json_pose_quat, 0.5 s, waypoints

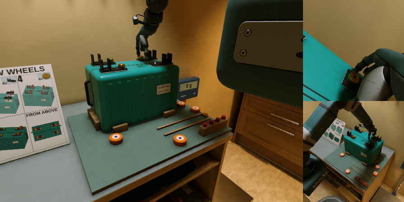R 689 -156 268, -3 1 -100, 96 -26 -3, 45, tips 15 7 125, 17 90 125, 6 44 74. Base. Camera 58 334 399, 69 -60 -41, -65 -76 1
{"arm": {"position": [0.689, -0.156, 0.268], "rotation": [0.012, -0.795, -0.607, 0.011], "gripper": 0.045, "thumb": [0.015, 0.007, 0.125], "index": [0.017, 0.090, 0.125], "middle": [0.006, 0.044, 0.074]}, "base": [0.000, 0.000, 0.000]}

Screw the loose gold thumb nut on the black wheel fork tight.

{"arm": {"position": [0.685, -0.166, 0.267], "rotation": [0.013, -0.799, -0.601, 0.012], "gripper": 0.043, "thumb": [0.015, 0.006, 0.125], "index": [0.014, 0.085, 0.126], "middle": [0.006, 0.043, 0.073]}, "base": [0.000, 0.000, -0.002]}
